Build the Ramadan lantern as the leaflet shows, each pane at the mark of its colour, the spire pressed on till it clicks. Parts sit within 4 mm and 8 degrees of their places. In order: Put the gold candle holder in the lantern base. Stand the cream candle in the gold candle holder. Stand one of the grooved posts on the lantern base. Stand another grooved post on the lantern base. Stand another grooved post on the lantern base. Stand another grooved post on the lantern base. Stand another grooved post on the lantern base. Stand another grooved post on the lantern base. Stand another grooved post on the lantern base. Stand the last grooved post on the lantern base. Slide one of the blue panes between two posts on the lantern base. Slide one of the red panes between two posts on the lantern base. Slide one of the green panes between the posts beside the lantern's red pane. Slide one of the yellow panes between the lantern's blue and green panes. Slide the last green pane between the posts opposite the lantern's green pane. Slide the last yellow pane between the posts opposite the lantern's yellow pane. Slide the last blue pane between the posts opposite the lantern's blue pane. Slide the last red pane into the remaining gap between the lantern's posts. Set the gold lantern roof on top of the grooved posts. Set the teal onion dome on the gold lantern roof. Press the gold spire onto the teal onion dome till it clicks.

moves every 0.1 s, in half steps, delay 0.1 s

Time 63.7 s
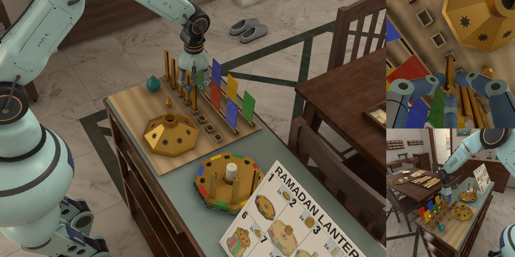C548 R500728508500600500413500550013t500485647i513507647m488507647e439612476

Rt500503498i496498497m505497497
Rt500507496i492495494m510494493
Rt500511494i488493492m514492491
Rt500510495m512492492
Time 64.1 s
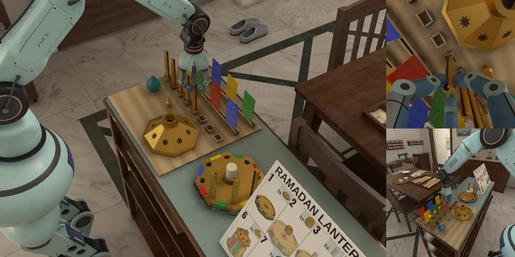C548 R500728508500600500413500550011t500486647i512506646m489507646e439612476

Rm511492493
Ri489494494
hold
hold
R500482500
